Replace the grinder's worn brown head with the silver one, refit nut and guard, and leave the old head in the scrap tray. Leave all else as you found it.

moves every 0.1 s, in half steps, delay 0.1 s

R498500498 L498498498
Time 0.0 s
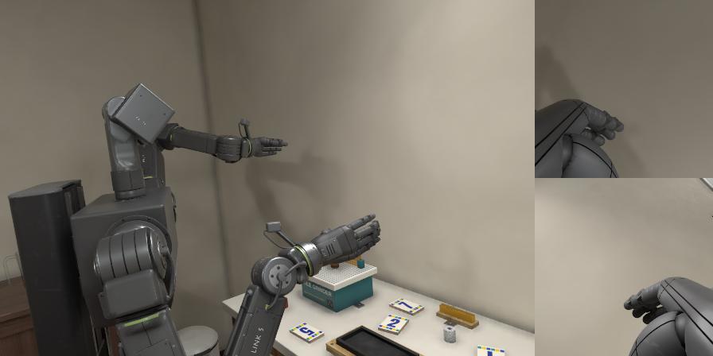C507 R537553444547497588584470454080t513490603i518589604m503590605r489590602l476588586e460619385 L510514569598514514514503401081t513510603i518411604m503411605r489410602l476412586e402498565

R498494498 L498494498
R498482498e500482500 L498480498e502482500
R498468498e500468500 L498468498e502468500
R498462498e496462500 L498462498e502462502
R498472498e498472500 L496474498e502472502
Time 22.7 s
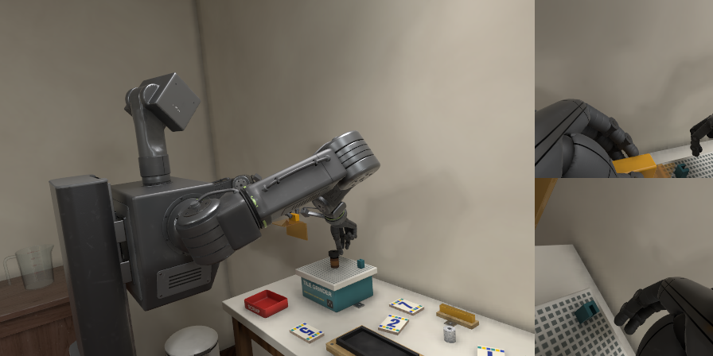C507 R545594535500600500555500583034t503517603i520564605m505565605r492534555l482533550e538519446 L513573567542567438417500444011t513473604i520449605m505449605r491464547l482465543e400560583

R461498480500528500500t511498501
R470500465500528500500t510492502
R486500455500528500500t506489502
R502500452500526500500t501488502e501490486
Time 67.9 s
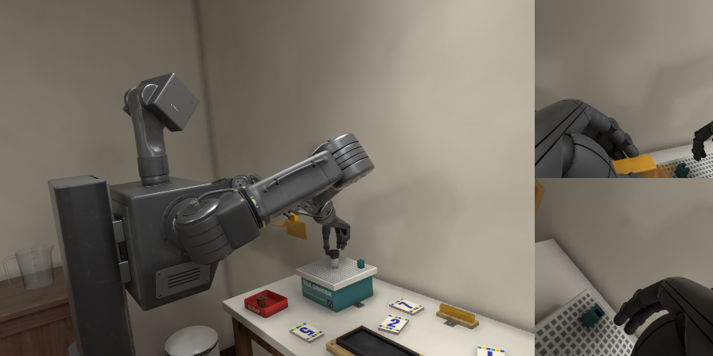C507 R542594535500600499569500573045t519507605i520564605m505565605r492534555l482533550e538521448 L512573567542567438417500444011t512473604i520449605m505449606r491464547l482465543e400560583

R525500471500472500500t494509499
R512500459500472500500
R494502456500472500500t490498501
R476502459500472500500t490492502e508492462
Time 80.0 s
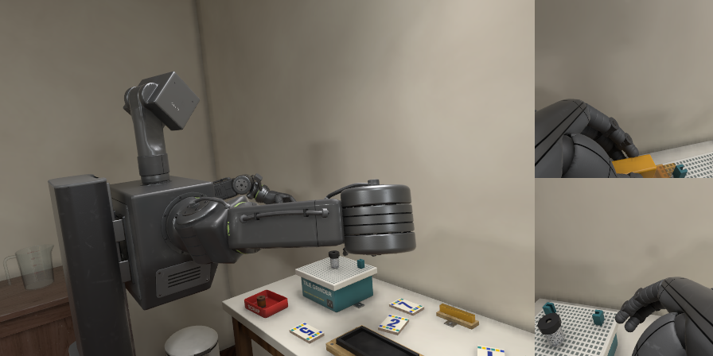C507 R548582492464571560586500552044t512511604i520567605m506568606r492534555l482533550e534534381 L514573565542567438417500444011t512473604i520449605m505449605r491464547l482465543e401559583

L592492412502500498500
L602490401
L606492399502498496500
L604492399
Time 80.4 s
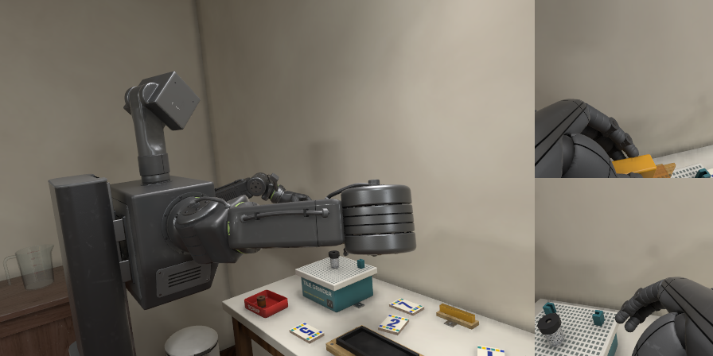C507 R548582492464571560586500552044t512511604i520567605m506568606r492534555l482533550e534534381 L531572550542567439417501444011t512473604i520449605m505449605r491464547l482465543e422565581

L596498404502498496500e619518465
L578510414t503485495e596518464
L559526429e571520467
L536538452
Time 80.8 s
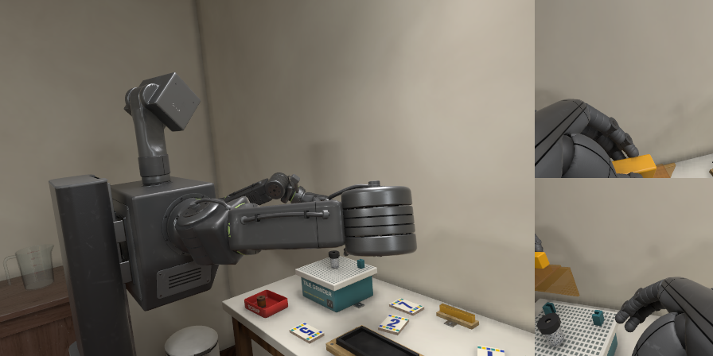C507 R548582492464571560586500552044t512511604i520567605m506568606r492534555l482533550e534534381 L545573536543567439417502444011t512473604i520449605m505449605r491464547l482465543e438568575

L517540473500500498500
L505530488
hold
L498506498
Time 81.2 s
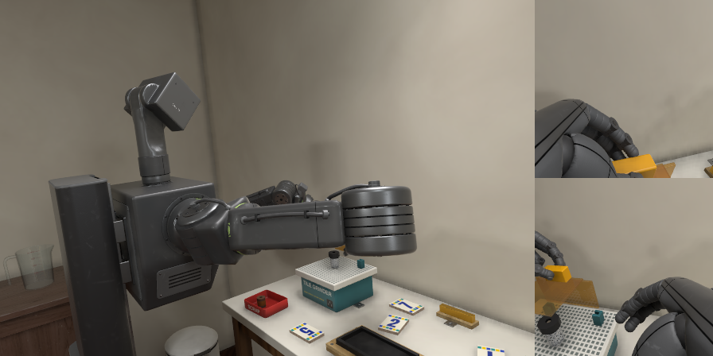C507 R548582492464571560586500552044t512511604i520567605m506568606r492534555l482533550e534534381 L547578533544567439417503444011t512473604i520449605m505449605r491464547l482465543e441571573

hold
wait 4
R496498502 L496498502
hold
hold
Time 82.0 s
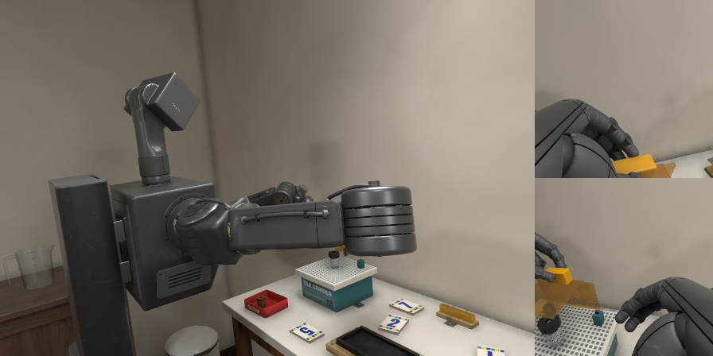C507 R548582492463571560586500552044t512511604i520567605m506568606r492534555l482533550e534534381 L547579533544567439417503444011t512473604i520449605m505449605r491464547l482465543e440571573

hold
hold
L498502502500498506500
L498506504500498510500
L500508502
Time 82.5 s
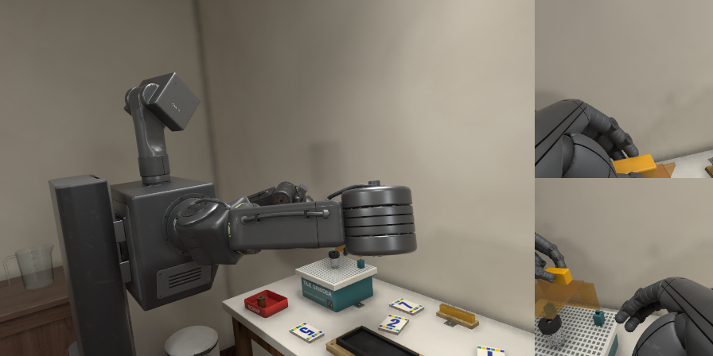C507 R548582492463571560586500552044t512511604i520567605m506568606r492534555l482533550e534534381 L547579533543567439417503444011t512473604i520449605m505449605r491464547l482465543e440571573

L498508502500498506500
L498510500
R496498500 L498512500
L498510500
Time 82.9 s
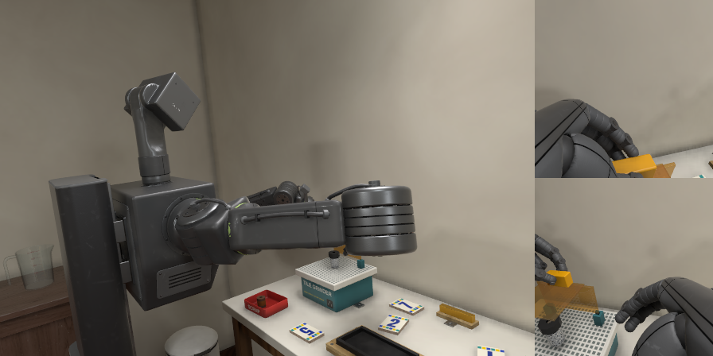C507 R548582492463571560586500552044t512511604i520567605m506568606r492534555l482533550e534534381 L547581534541569440418499443011t512473604i520449605m505449605r491464547l482465543e441571573

hold
hold
hold
hold
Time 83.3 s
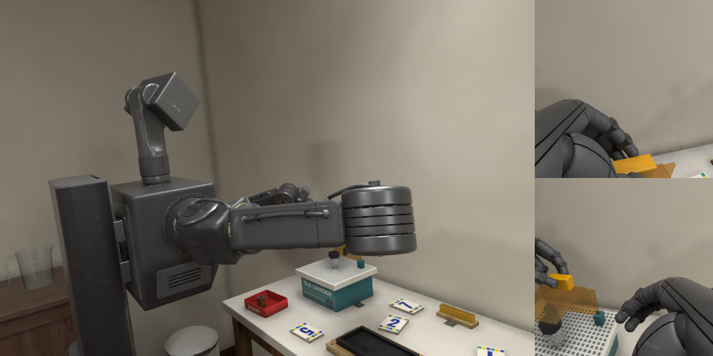C507 R548582492463571560586500552044t512511604i520567605m506568606r492534555l482533550e534534381 L548582534541569440418499443011t512473604i520449605m505449605r491464547l482465543e441572573

L496510498
L496522498
L498526498
L498524500
hold
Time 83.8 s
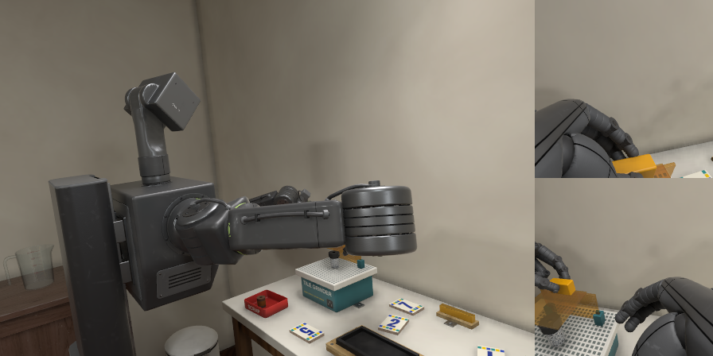C507 R548582492463571560586500552044t512511604i520567605m506568606r492534555l482533550e534534381 L547585533541569440418499443011t512473604i520449605m505449605r491464547l482465543e441573572

hold
hold
hold
L498500500t502492498i499504499m500503499
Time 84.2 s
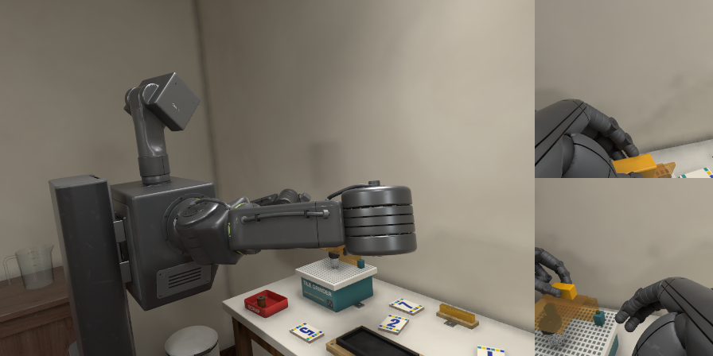C507 R548582492463571560586500552044t512511604i520567605m506568606r492534555l482533550e534534381 L547587533541569440418499443011t513473604i520449605m505449605r491464547l482465543e440574572

Lt499500500i500501500m500501500
Lt500501500i500499500m500499500
Lt500501500i500498500m500498500
Lt500501500i500497500m500497500
Lt500502500i500497500m500497500
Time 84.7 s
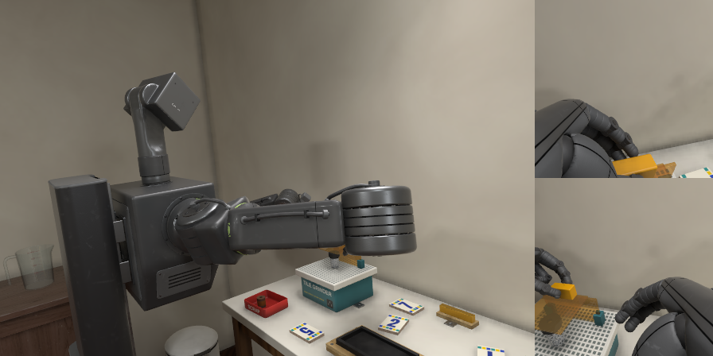C507 R548582492463571560586500552044t512511604i520567605m506568606r492534555l482533550e534534381 L547587533541569440418499443015t513475605i520448605m505447606r491464547l482465543e440574572

Lt500507500i500493500m500493500r500502502l500500501
Lr500502503l500501504
Lr500501506
Lr500501505l500501502
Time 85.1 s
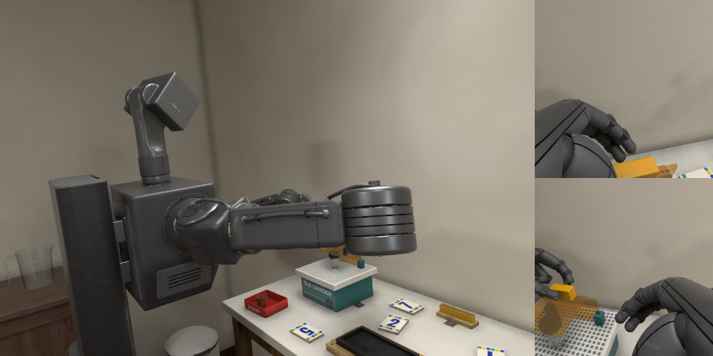C507 R548582492463571560586500552044t512511604i520567605m506568606r492534555l482533550e534534381 L548587533541569440418499443027t512480605i520441605m505441606r491466549l482466545e440574572

Ll500500501
Lr500500502l500500501
L494490502r500500502
L490472508l500500501
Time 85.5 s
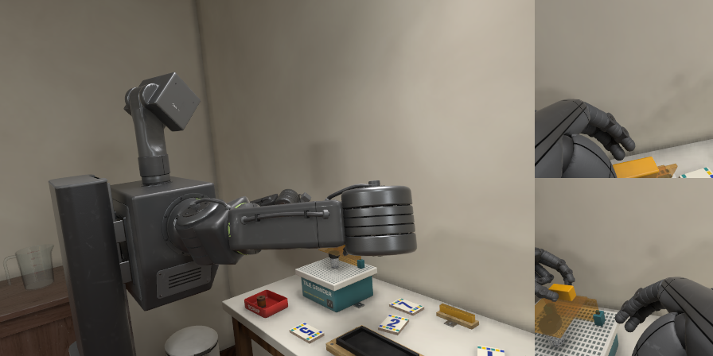C507 R548582492463571560586500552044t512511604i520567605m506568606r492534555l482533550e534534381 L548587533541569440418499443030t512482605i520440605m505440606r492466554l481467547e440574572

L479458519l501500501
L463450532l501500501
L444448545l501501502
L424448557l500500501e428464539
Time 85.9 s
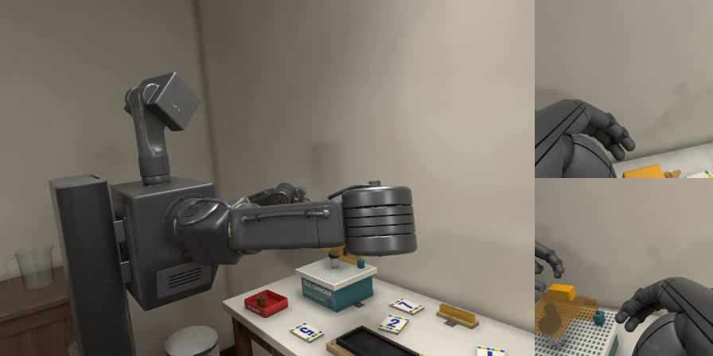C507 R548582492463571560586500552044t512511604i520567605m506568606r492534555l482533550e534534381 L543580538541569440418499442030t512482605i520440605m505440606r492466556l482467549e436570575

L415452562l500500501e414462540
L415458562
L430468547
L455480530
